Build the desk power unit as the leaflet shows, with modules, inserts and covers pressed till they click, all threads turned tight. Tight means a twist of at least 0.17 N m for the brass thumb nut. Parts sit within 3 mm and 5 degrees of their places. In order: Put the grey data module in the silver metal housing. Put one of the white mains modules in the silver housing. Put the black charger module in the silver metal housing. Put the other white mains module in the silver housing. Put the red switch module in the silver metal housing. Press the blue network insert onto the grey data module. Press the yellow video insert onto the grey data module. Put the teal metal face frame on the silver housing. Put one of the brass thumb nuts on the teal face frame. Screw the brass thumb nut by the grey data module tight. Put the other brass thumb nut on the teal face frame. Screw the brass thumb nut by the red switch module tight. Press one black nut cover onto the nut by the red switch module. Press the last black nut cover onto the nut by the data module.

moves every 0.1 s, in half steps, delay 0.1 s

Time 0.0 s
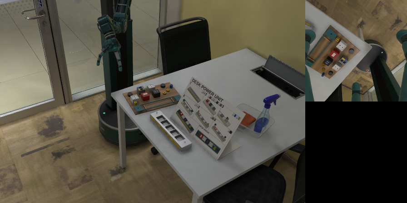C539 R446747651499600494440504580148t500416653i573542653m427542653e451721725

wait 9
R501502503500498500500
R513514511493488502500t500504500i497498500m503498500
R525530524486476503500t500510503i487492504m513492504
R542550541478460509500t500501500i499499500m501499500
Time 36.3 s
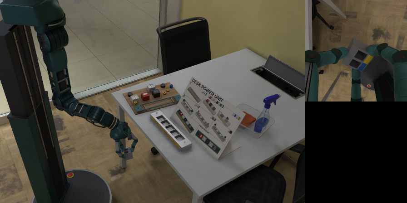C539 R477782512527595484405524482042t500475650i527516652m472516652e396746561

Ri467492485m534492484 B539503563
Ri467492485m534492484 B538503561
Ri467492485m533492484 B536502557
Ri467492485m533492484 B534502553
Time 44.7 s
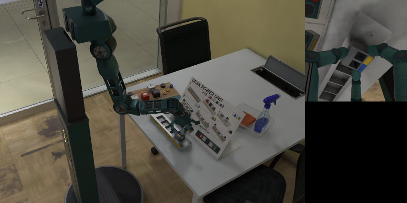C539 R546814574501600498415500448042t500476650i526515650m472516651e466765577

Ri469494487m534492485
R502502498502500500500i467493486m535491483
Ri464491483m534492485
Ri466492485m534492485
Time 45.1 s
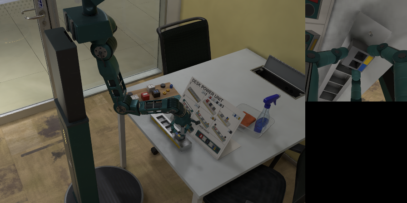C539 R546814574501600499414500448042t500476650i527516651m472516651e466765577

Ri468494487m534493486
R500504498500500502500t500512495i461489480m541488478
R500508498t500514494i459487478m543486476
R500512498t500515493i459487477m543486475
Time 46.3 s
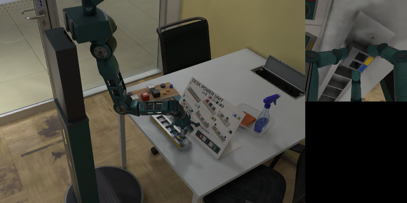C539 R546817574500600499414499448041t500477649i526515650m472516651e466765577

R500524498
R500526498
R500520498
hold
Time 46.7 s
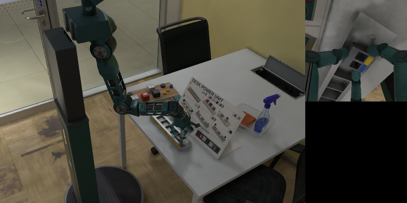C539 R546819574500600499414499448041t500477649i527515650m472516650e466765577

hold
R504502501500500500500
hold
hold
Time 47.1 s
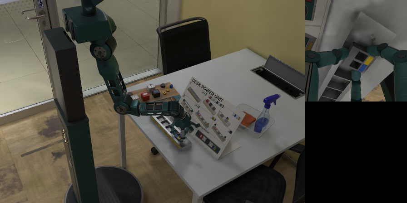C539 R546819574499600499414499448041t500477649i527515651m472516651e466765577

hold
hold
R502500500500500500500
hold
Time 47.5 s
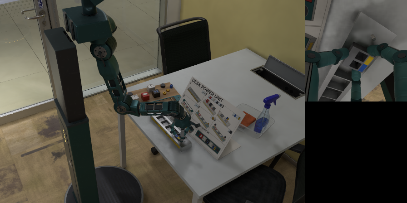C539 R546819574499600499414499448041t500477649i527516651m472516651e466765577

hold
hold
R500500500500500500500
hold
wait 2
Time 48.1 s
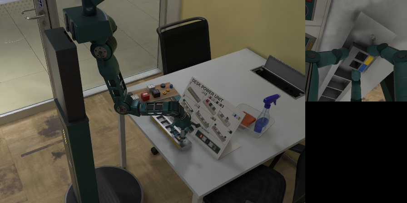C539 R546819574499600499415499448041t500477649i527516651m472516651e467765576

Rt500515493i472484486m529483486
Rt500506498i488493496m512493496
Rt500499500i500500501m500500501
Rt500499500i501500500m499500500
Rt500499500i501501500m499500500
Rt500499499m499500499
hold
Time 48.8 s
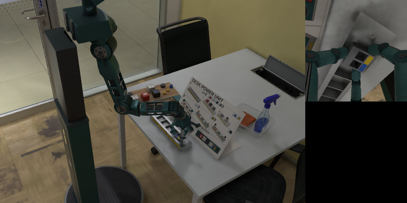C539 R546818574499600499414499448046t500475649i529517652m469518652e467765577

Ri500500499
Rt500499500
R498500500
R498494500498500498500
R498472502499498496500
R496446509499494494500t500498501i502501500m499501500
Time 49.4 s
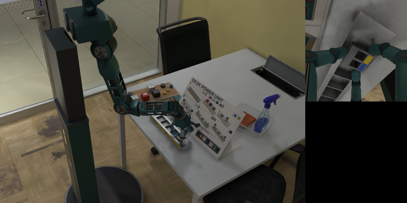C539 R546818574500600499415499448048t500473649i530517651m469518651e466765577

R485442534501482484500t500492502i504502501m497502501
R472454562501470472500t500490503
R457470585501458462500t500491502m498501501
R444478599500450457500t500495502i501501501
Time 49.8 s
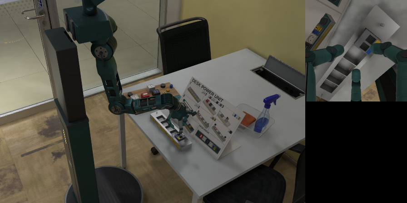C539 R542807583515599500425512435057t500465651i533519652m467519652e458766578

R436482602499446463500t500497501
R430482599497444473500
R427482592494444491500
R422482589487442504500
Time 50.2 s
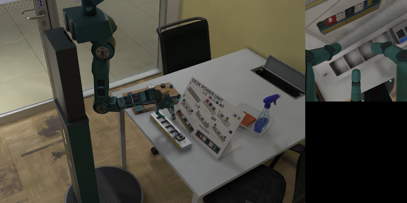C539 R528802604536593509460524412061t500461652i534520652m466519652e437767580

R423482585483444513500
R427486582483448515500
R446490589491458506500
R466496601503468494500
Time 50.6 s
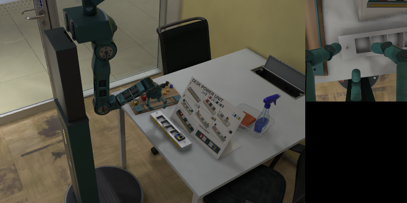C539 R512799621526596509496511401061t500461652i534520653m466519652e437767578

R479500608512476488500
R487502611519478487500
R490502614518480491500
R492502615513480496500
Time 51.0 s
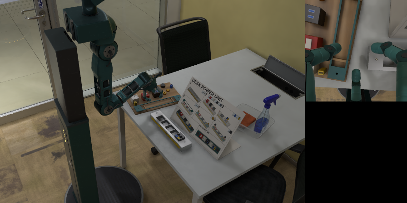C539 R508799645532592522515519403061t500461652i534520653m466519652e441767577

R492502617506480503500
R493502619498480510500
R495502619489480514500
R495502619482480519500
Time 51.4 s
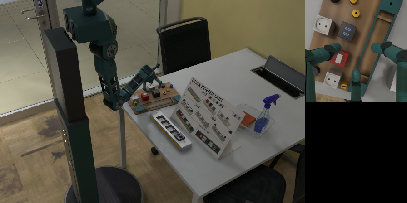C539 R506799669525593527528520406061t500461652i534520653m466519652e452767587

R494502617477480522500
R493504611473482521500
R494520586474486519500
R495538558477492516500
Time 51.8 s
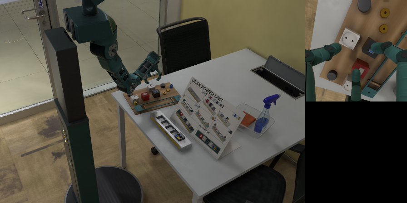C539 R504800693508599512538508408061t500461652i534520653m466519652e468758612

R497546528484496511500
R500542508491498506500
R500526498495500503500
R500510498
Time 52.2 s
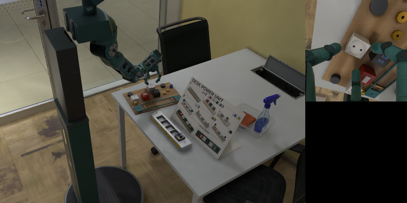C539 R503810698500600500541500409061t500461652i534520653m466519652e475748626

hold
R500500500
hold
R500506500
R500514500
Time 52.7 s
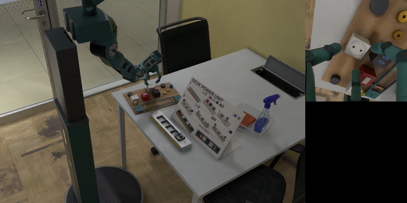C539 R503810698500600500540500408061t500461652i534520653m466519652e475748626

R502524500
R502532502
R500532500
R498528500
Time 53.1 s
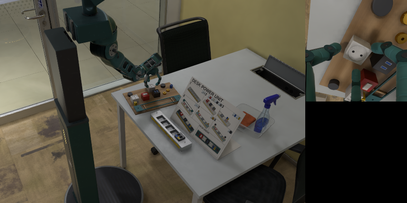C539 R504816698500600500540500408061t500461652i534520653m466519652e475747627

R500520498
R500510500
R500504500
R500502500
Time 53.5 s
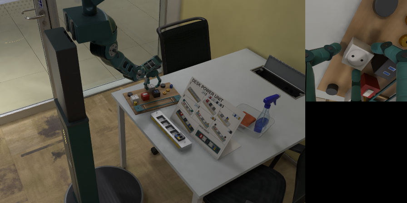C539 R503819698500600500540500408061t500461652i534520653m466519652e476747627

hold
Rt500502500i498499500m501499500
Rt500507500i493496500m506497500
Rt500512500i490494500m510494500
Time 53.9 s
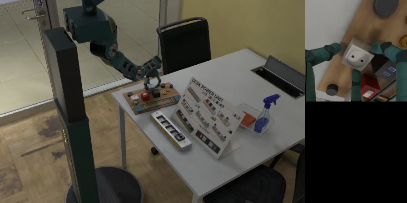C539 R504820698500600500540500408059t500462652i533519652m467519652e476747627

Rt500512500i490494500m510495500
Rt500500499i498499499m501499500
Rt500504498i489493495m510494496
Rt500512494i477487489m522488490
